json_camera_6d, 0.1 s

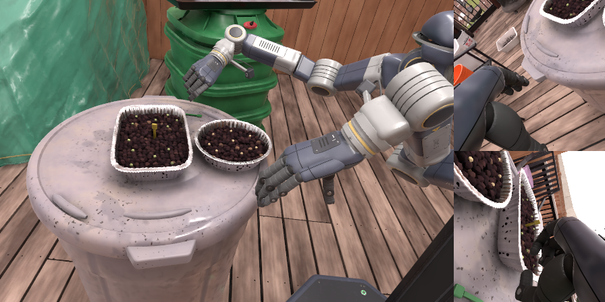R -111 -151 916, -68 67 30, -5 37 -93, 12, tips 17 28 106, 17 66 108, 6 44 74, -10 40 66, -22 39 60. L 118 75 535, -10 80 59, 99 11 2, 96, tips 15 12 123, 21 -106 124, 4 -106 125, -13 -107 122, -28 -104 102. Camera 1327, 11 -80 -59
{"right": {"position": [-0.111, -0.151, 0.916], "rotation": [0.730, 0.648, 0.218, -0.047, 0.366, -0.930], "gripper": 0.012, "thumb": [0.017, 0.028, 0.106], "index": [0.017, 0.066, 0.108], "middle": [0.006, 0.044, 0.074], "ring": [-0.010, 0.040, 0.066], "little": [-0.022, 0.039, 0.060]}, "left": {"position": [0.118, 0.075, 0.535], "rotation": [0.048, -0.589, 0.807, 0.993, 0.112, 0.022], "gripper": 0.096, "thumb": [0.015, 0.012, 0.123], "index": [0.021, -0.106, 0.124], "middle": [0.004, -0.106, 0.125], "ring": [-0.013, -0.107, 0.122], "little": [-0.028, -0.104, 0.102]}}

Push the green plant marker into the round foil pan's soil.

{"right": {"position": [-0.105, -0.154, 0.929], "rotation": [0.680, 0.633, 0.369, 0.056, 0.457, -0.888], "gripper": 0.012, "thumb": [0.017, 0.028, 0.106], "index": [0.017, 0.066, 0.108], "middle": [0.006, 0.044, 0.074], "ring": [-0.010, 0.040, 0.066], "little": [-0.021, 0.039, 0.060]}, "left": {"position": [0.118, 0.075, 0.535], "rotation": [0.048, -0.590, 0.806, 0.993, 0.113, 0.023], "gripper": 0.096, "thumb": [0.015, 0.012, 0.123], "index": [0.021, -0.106, 0.124], "middle": [0.004, -0.106, 0.125], "ring": [-0.013, -0.107, 0.122], "little": [-0.028, -0.104, 0.102]}}
